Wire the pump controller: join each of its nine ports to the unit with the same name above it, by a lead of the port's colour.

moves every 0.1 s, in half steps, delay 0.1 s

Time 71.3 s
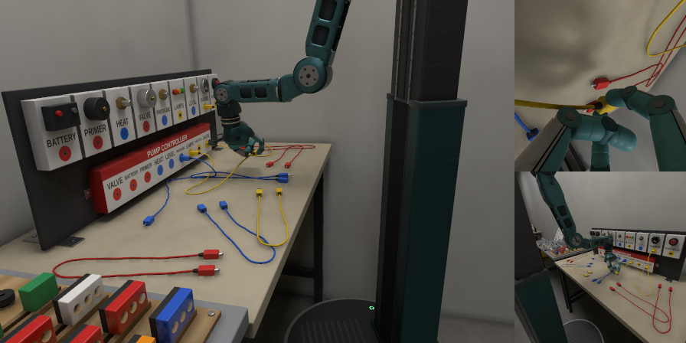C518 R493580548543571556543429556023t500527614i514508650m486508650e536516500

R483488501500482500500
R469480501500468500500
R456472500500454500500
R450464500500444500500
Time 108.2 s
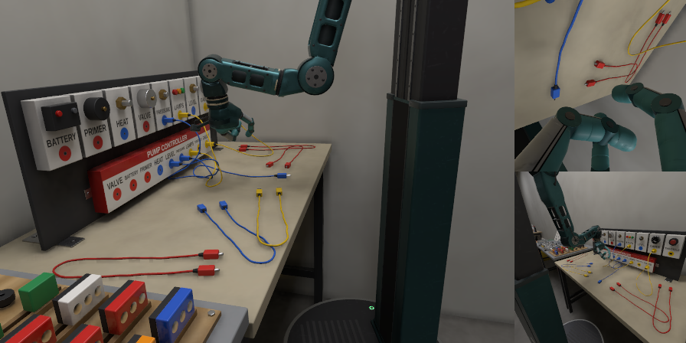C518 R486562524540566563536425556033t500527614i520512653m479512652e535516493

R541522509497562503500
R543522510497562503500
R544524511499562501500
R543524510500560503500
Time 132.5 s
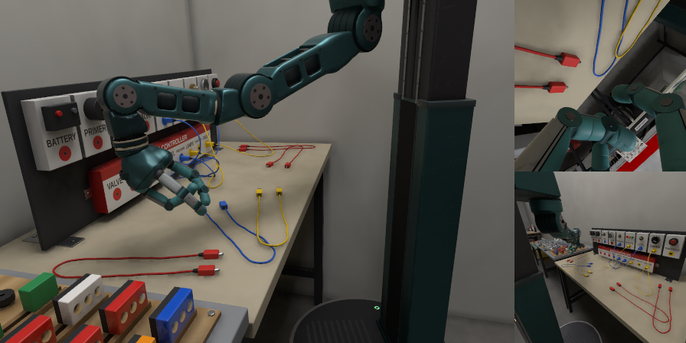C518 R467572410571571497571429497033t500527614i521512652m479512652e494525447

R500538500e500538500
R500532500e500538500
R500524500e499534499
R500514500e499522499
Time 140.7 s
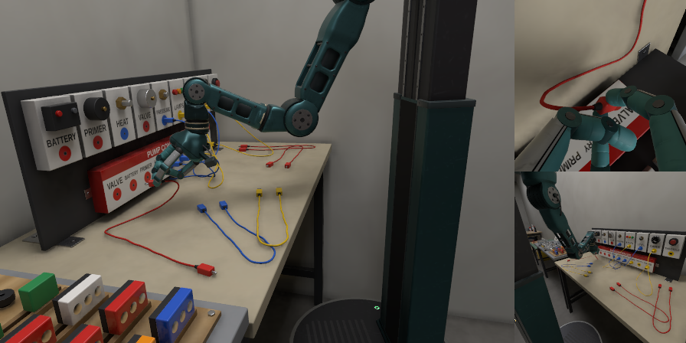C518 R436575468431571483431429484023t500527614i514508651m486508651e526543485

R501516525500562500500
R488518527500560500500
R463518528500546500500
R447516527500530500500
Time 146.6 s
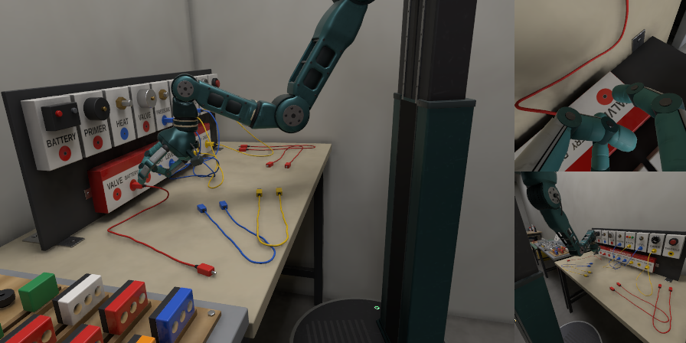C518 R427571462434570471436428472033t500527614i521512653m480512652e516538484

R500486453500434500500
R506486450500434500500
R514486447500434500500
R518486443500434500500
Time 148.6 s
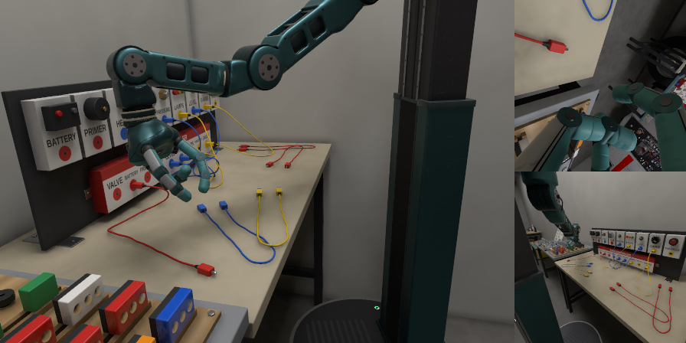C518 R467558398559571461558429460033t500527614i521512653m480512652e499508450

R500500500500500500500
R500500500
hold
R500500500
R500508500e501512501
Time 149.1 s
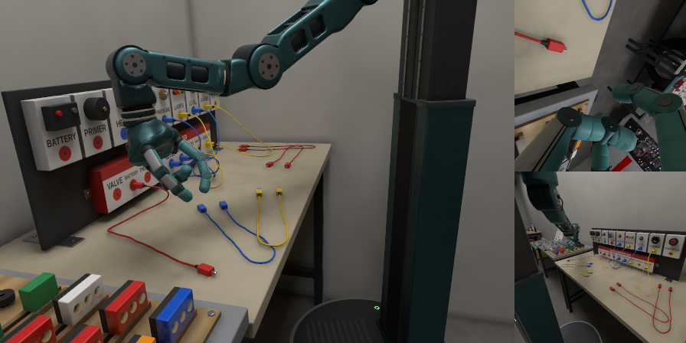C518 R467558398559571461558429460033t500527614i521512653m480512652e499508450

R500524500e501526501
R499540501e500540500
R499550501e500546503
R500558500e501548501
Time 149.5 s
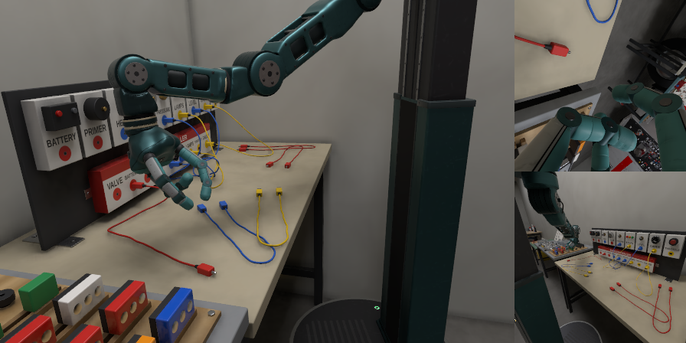C518 R467564398559571461558429460033t500527614i521512653m480512652e499516450

R500552500e500546500
R500546500e500544500
R500542500e500544500
R500540500e500544500
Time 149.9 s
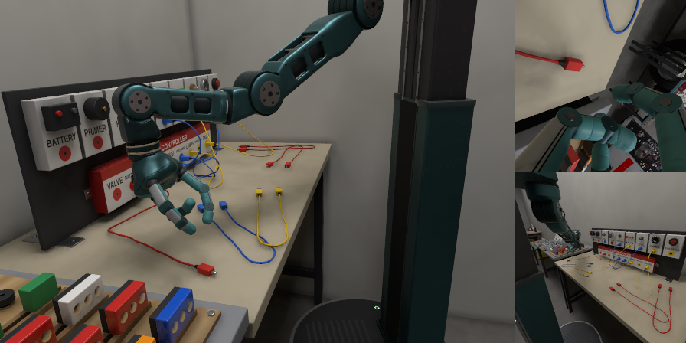C518 R467575398559571461558429460033t500527614i521512653m480512652e499525450

R500530500e500544500
R500514500
hold
hold
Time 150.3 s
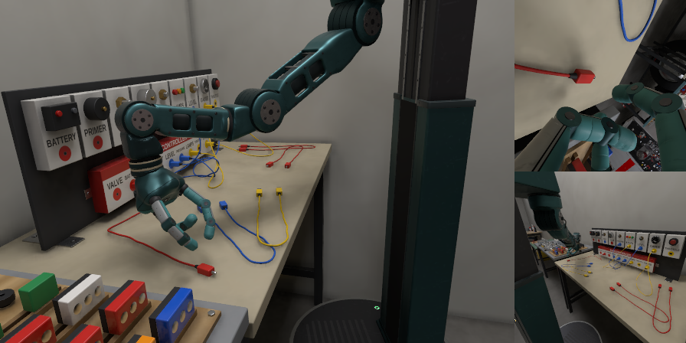C518 R467580398559571461558429460033t500527614i521512653m480512652e499531450

hold
hold
R500510500
R500520500
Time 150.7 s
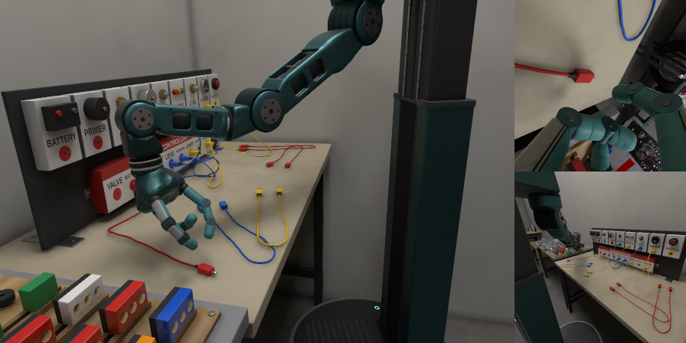C518 R467580398559571461558429460033t500527614i521512653m480512652e499531450

R501534501
R501546501499498501500
R501548501
R500542500
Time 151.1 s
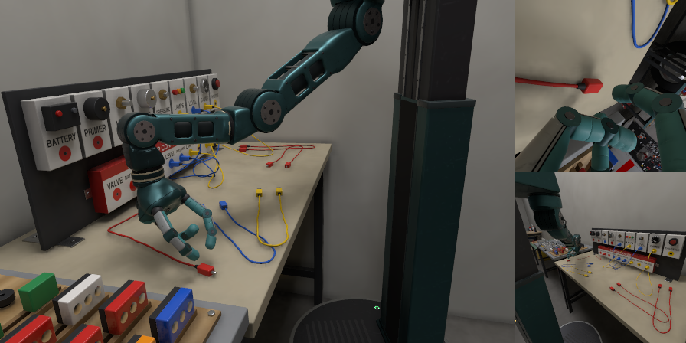C518 R467588399559571461559429461033t500527614i521512653m480512652e499531450

R500530500
R500520500500500500500
hold
hold
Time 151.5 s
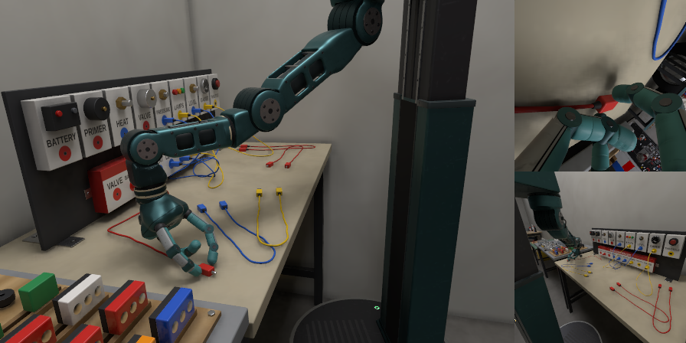C518 R467594398559571461559429461033t500527614i521512653m480512652e498530450

hold
hold
Ri491495500m508495500
Ri482490492m518490492
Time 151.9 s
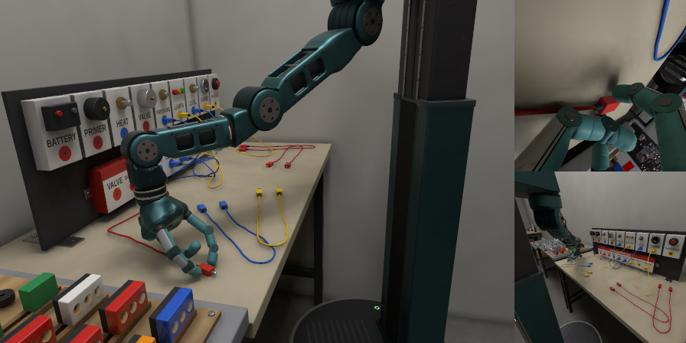C518 R467594398559571461559429461031t500527614i519511653m481511653e498530450

Ri482489491m518489491
Ri480489488m519489488
Ri481489487m519489487
hold
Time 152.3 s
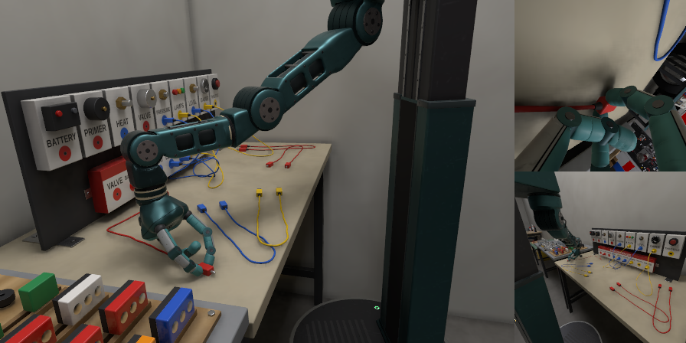C518 R467594398559571461559429461023t500527614i514508651m486508651e498530450

Rm519489488
Ri481489488
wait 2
R500496500
R500484500e500484500
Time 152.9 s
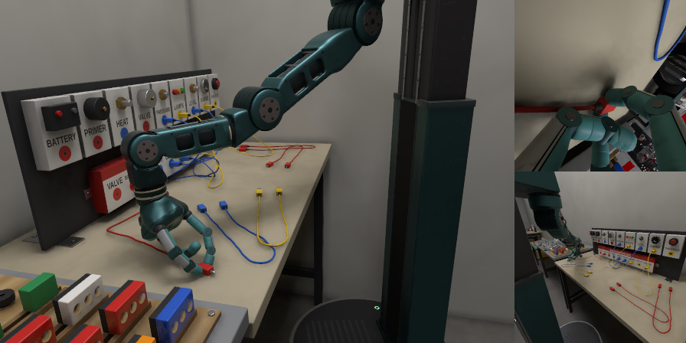C518 R467594398559571461559429461023t500527614i514508651m486508651e498530450

R500466500e500468500
R500450500e501460501
R501448501e503462503
R501452501e501460501
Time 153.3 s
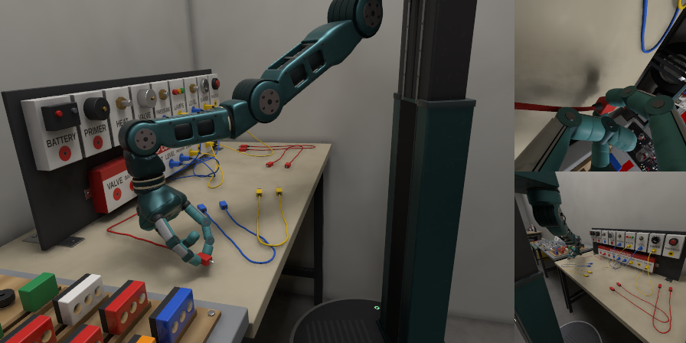C518 R467586398559571461559429461023t500527614i514508651m486508651e498523450

R500458500e500458500
R500464500e499456499
R500474500e496454499
hold
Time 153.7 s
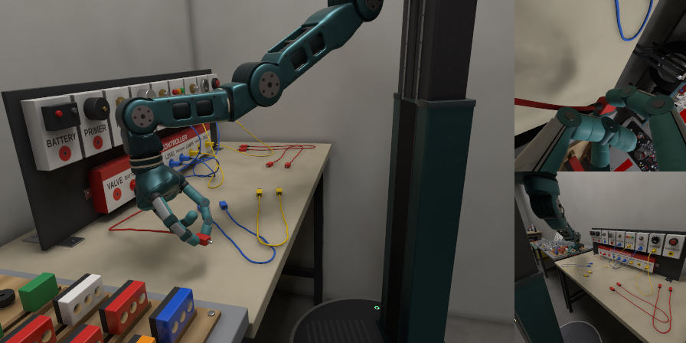C518 R467578398559571461559429461023t500527614i514508651m486508651e498513450

hold
hold
hold
hold
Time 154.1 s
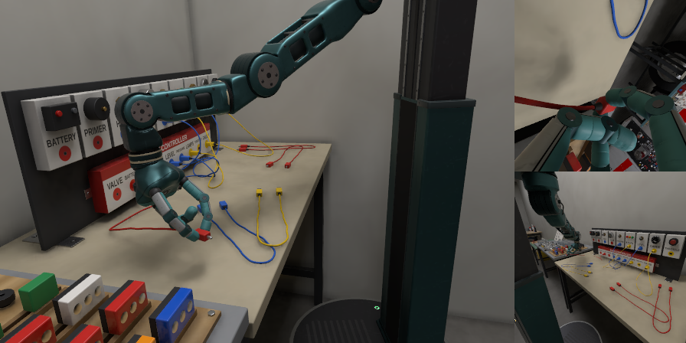C518 R467577399559571461559429461023t500527614i514508651m486508651e498512450

R496492504499508499500
R490484510496520496500
R482474519493534493500
R477466525490546490500
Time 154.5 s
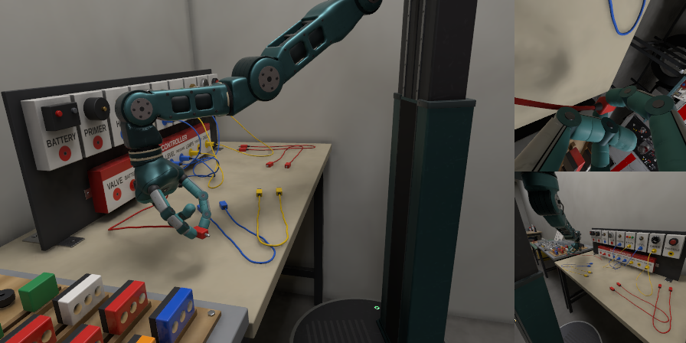C518 R466575400556569454553427457023t500527614i514508651m486508651e499518454

R474460528487554488500
R474456531487558488500
R473456529486560492500
R474456528484560493500
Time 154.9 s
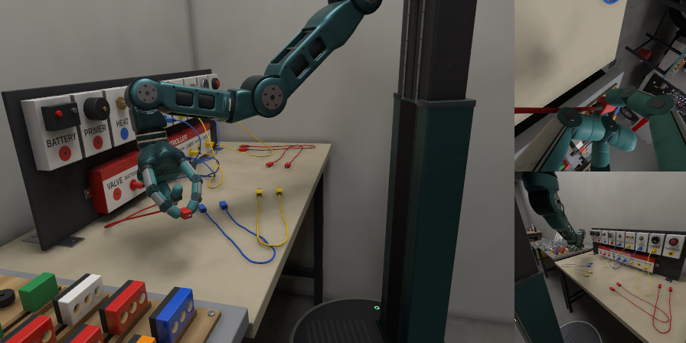C518 R460566405536560429528420447023t500527614i514508651m486508651e504529465

R475458526484560493500
R474460525484560496500
R472464523487562499500
R472466523489562500500
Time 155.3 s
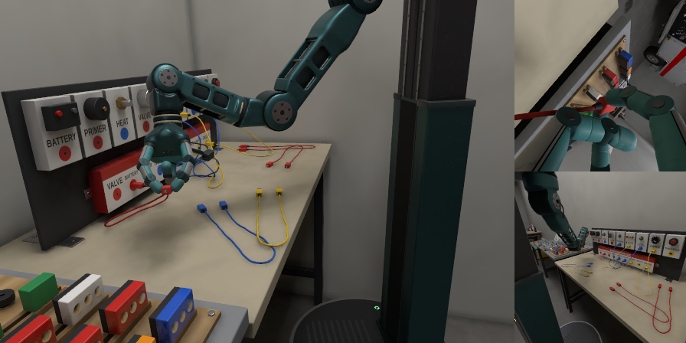C518 R453557410502551414502414449023t500527614i514508651m486508651e511537473

R472466521489562500500
R474468519490562502500
R472472518492562503500
R471476516494564503500
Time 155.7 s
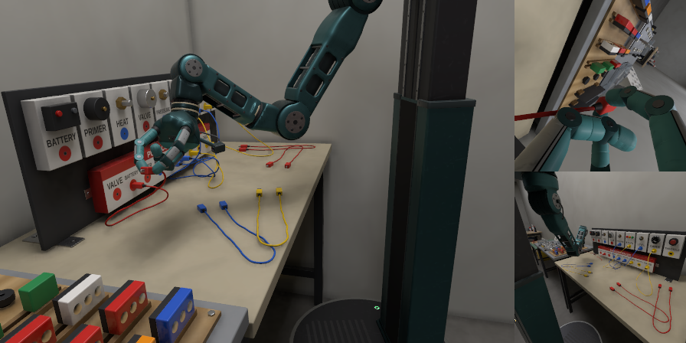C518 R446550415462544419481410460023t500527614i514508651m486508651e519543475

R469478518497564503500
R471482516499562501500
R469486515500562500500
R468490514500564497500
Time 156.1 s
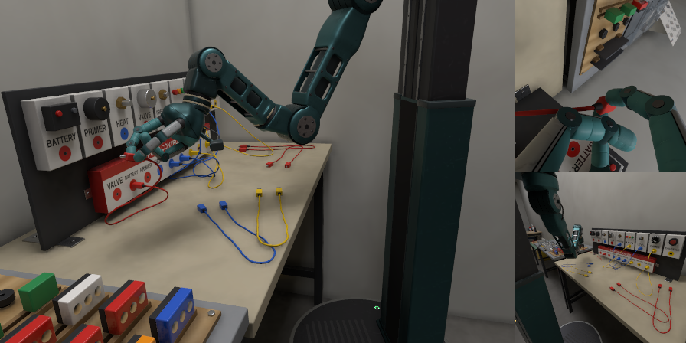C518 R439546419429542444467409474023t500527614i514508651m486508651e522543470

R465494514501564496500
R465496514503564494500
R465498514501562493500
R462498514501562490500
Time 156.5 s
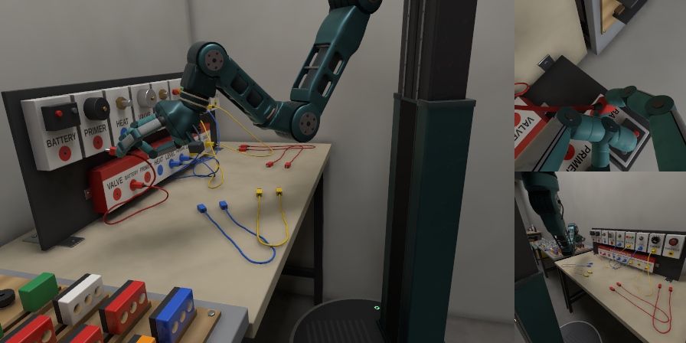C518 R431544423413545483456411491023t500527614i514508651m486508651e518538462

R450500516499560483500
R438500519496556477500
R430502525495542473500
R430504525493524469500
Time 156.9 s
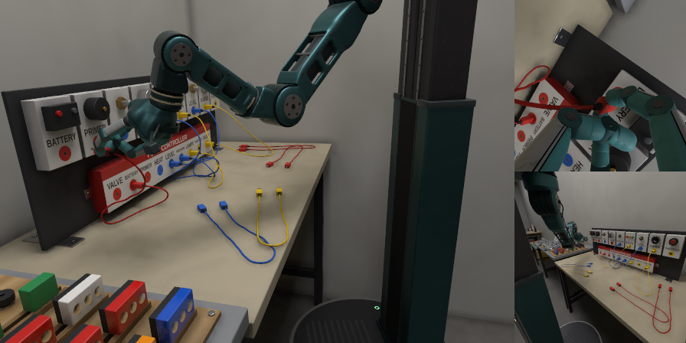C518 R420545428420556519445417513023t500527614i514508651m486508651e504522453

R445504520492510473500
R466504512494502480500
R486502506
R497500500498498496500
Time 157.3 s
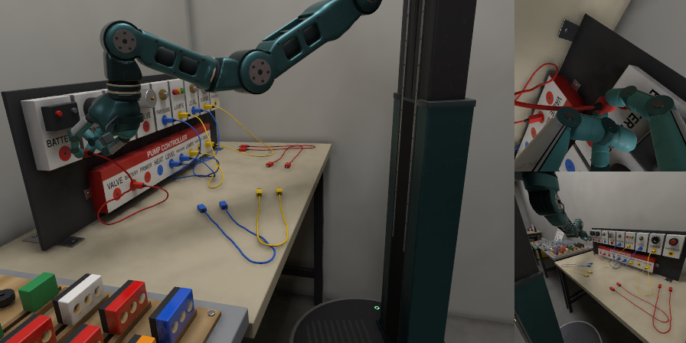C518 R409546432432570522433429521023t500527614i514508651m486508651e493508454

hold
hold
hold
R496500502
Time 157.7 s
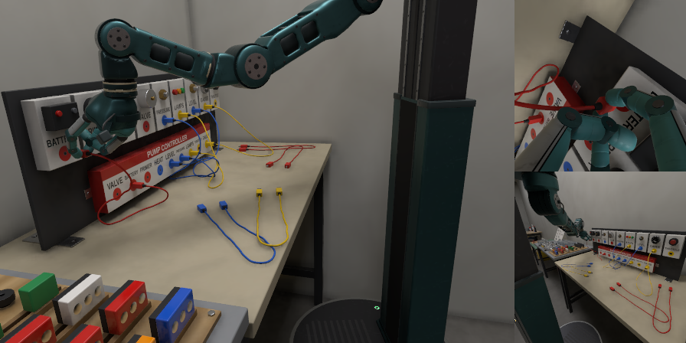C518 R410546431432571521432429520023t500527614i514508651m486508651e493508454

R492500503499500501500
R487500505
R485500505
R483498506
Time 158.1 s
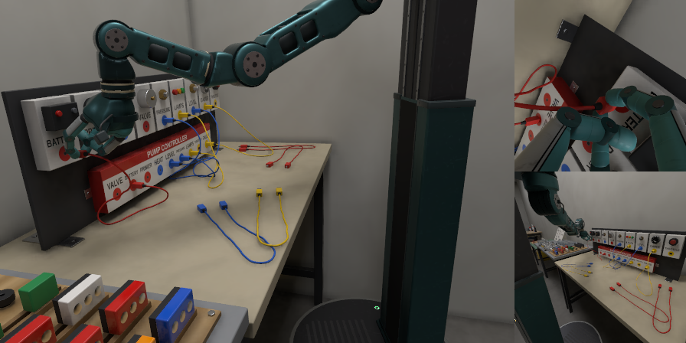C518 R407546432432570521433429521023t500527614i514508651m486508651e492506454

R483500506
R487500505
R490498502
hold
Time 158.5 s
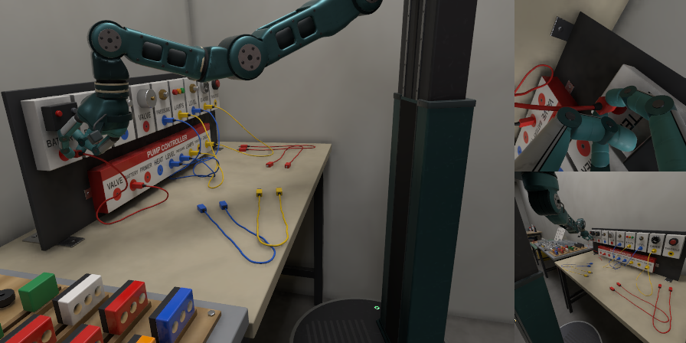C518 R405546433432571521433429521023t500527614i514508651m486508651e490503455

hold
hold
R485504505
R473504508
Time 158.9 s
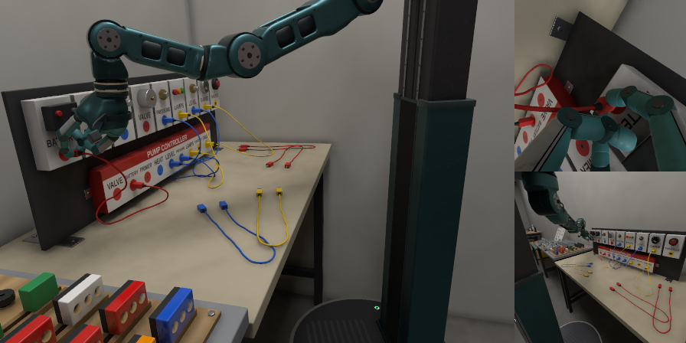C518 R404546433432571521432429521023t500527614i514508651m487508651e489501455

R466500512
R464500512
hold
R471504511
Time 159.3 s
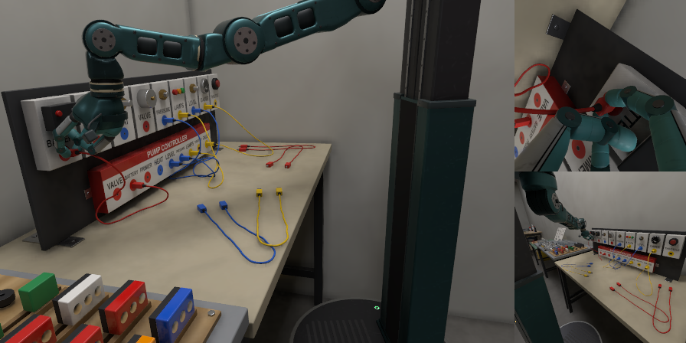C518 R402546434433571521432430521022t500527614i513507650m486508650e487495455

hold
hold
R483500506
R493500504
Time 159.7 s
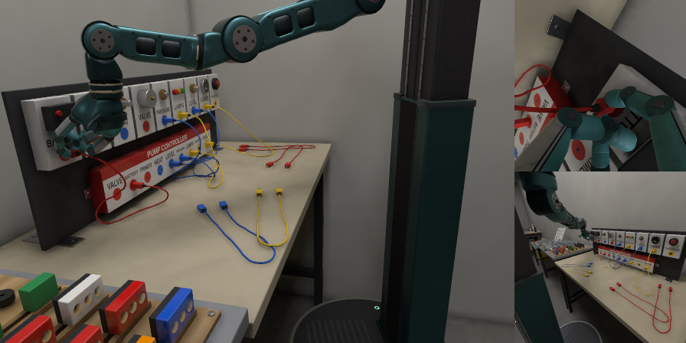C518 R402546434433571521432429521022t500527614i513507650m486508650e487496455

R503500500
R510500498
R508500500
hold
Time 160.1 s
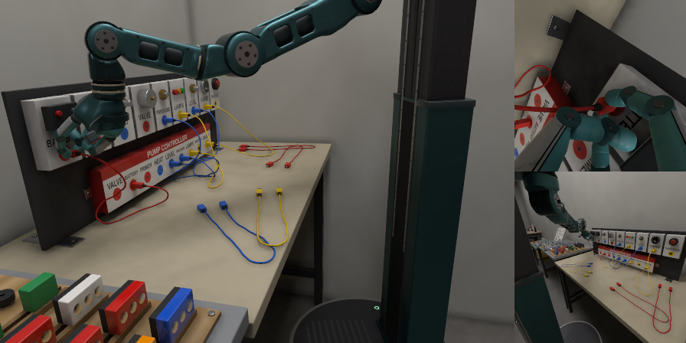C518 R403546434432570520433429521023t500527614i513508651m486508651e489502455

R507500498
hold
Ri498499497m502499497
Ri509505498m490506498
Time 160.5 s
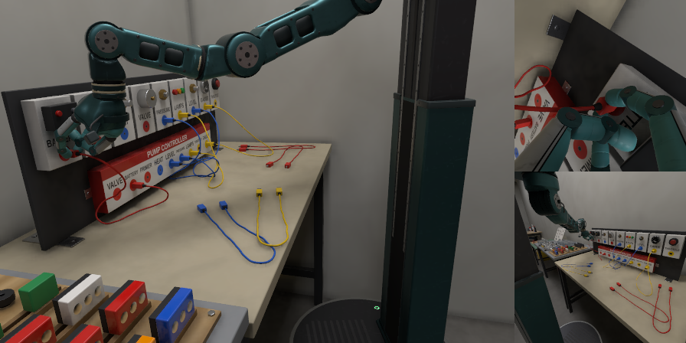C518 R403546434432570521433429521024t500527614i514508651m485508651e489502455

Ri509505498
R503498500i509505497m490506498
Ri505503502m497502502
R499502501i500500503m502499503
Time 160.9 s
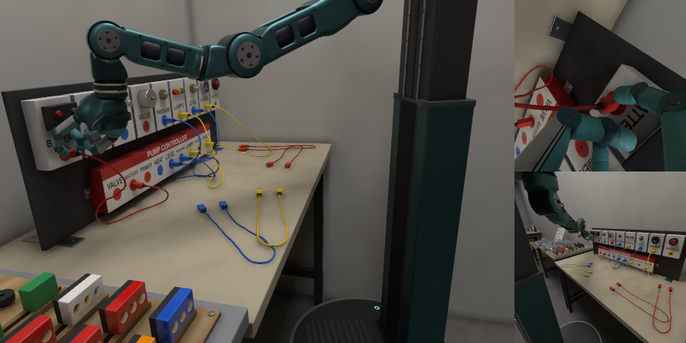C518 R404546433432570520433429521039t500527614i523514648m475514649e490502455

Ri497498504m504498503
hold
Rm502499501
hold
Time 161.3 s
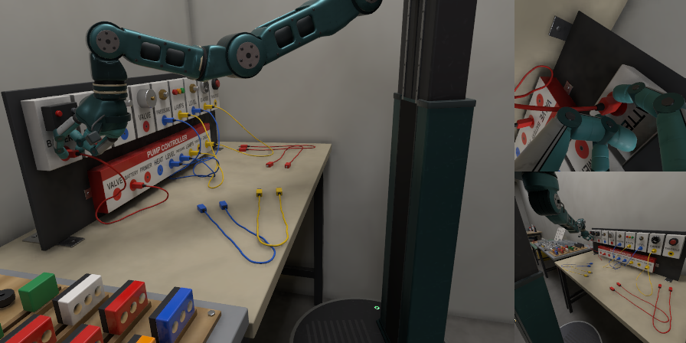C518 R404546433432570521433429521034t500527614i521512652m479512652e490502455

hold
R508498497
R522494494
R542492487497500506500
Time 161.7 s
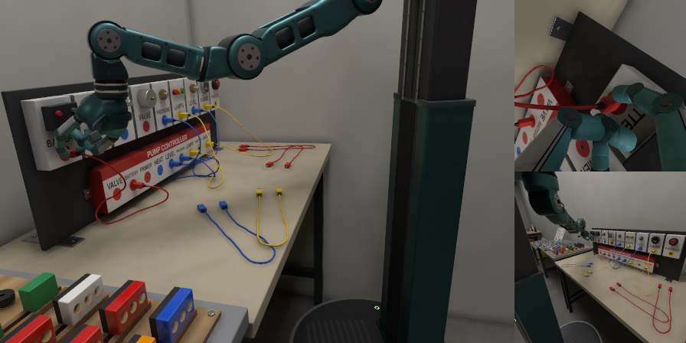C518 R406546433432571520433429521033t500527614i520512652m479512653e491505455

R559490484493502516500
R575498491489508523500
R586508499488512527500
R587522519489522520500
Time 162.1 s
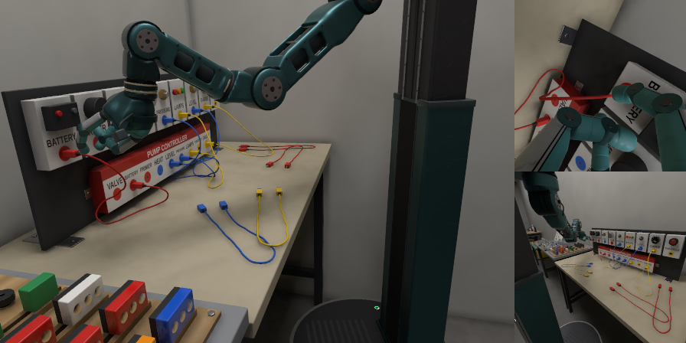C518 R421545430423561519445422529034t500527614i520512652m479512653e505525456

R580536537490530510500
R569546549492534503500
R562552553493536499500
R560554556494538497500
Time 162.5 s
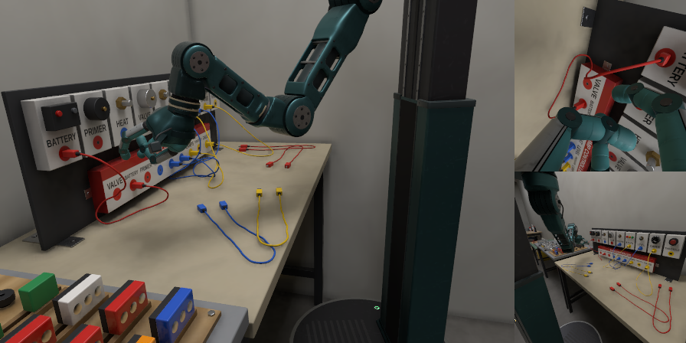C518 R436554440427560533457422546033t500527614i520512652m479512653e518539462

R560554556496538496500
R560554556496538496500
R558554555496538493500
R555556555497536492500
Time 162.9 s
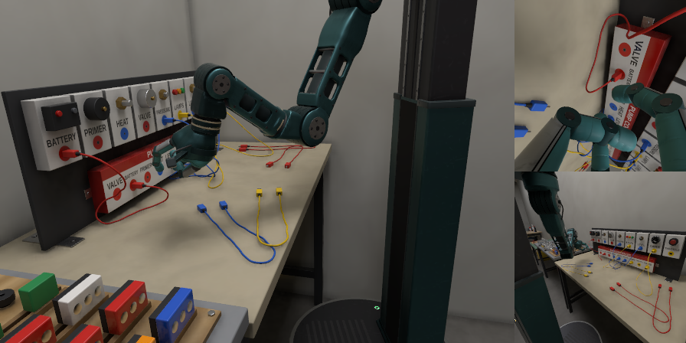C518 R450566453441563550469425559033t500527614i520512652m479512653e527545468

R553558555500534489500
R542558545501528484500
R531554532502522480500
R519544518504512481500
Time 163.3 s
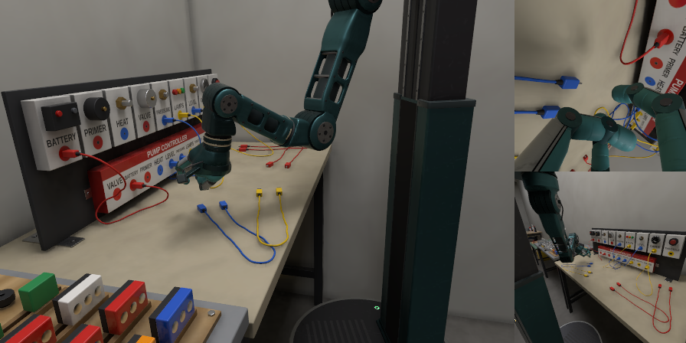C518 R460578463459568561474428564033t500527614i520512652m479512653e531548473

R507530507504504484500
R501516501
R500504500500500497500
R500500500
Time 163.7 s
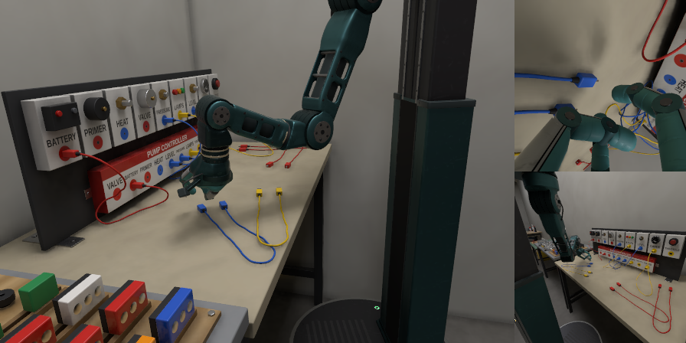C518 R461582464466570562471429564033t500527614i520512652m479512653e530547472

hold
hold
R499506499
R499514499501500499500
R500526500501500496500
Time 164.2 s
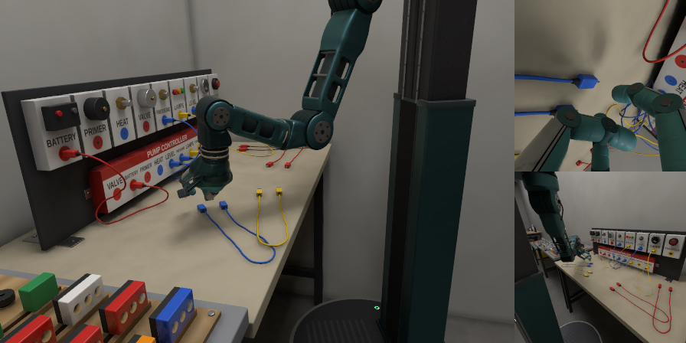C518 R461584464466570563470429564033t500527614i520512652m479512653e530547472

R497536500
R497540500500502497500
R500538500500502497500
R500526500500500497500
